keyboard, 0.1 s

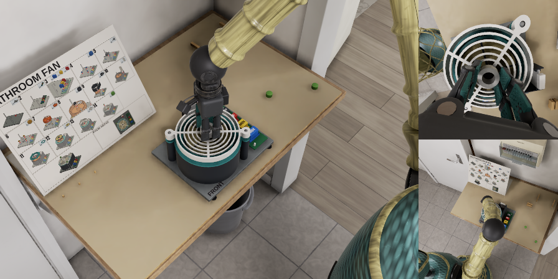R -3 991 778, -1 100 0, -28 0 96, 37. Base. Camera 2008, 0 80 60, 100 0 0

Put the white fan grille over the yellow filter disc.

> f2 x9
